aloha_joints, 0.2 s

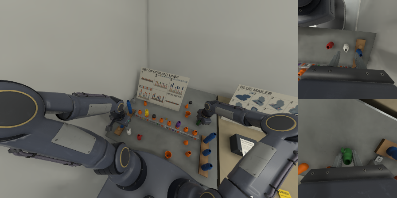R joints 11 57 19 83 -48 53 -83, 547 -182 22, 0 0 -100, -90 -44 0, 30. L joints 22 -6 4 140 -28 43 2, 241 295 152, 0 0 -100, 0 100 0, 45. Torso joints 581. Base. Camera 44 32 742, 60 26 -75, 40 -92 0
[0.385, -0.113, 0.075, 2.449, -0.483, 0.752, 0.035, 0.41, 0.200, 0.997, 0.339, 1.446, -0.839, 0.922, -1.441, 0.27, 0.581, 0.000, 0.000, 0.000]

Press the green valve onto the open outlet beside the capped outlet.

[0.385, -0.113, 0.075, 2.450, -0.483, 0.751, 0.035, 0.41, 0.191, 0.949, 0.357, 1.449, -0.810, 0.968, -1.447, 0.00, 0.581, 0.000, 0.000, 0.000]
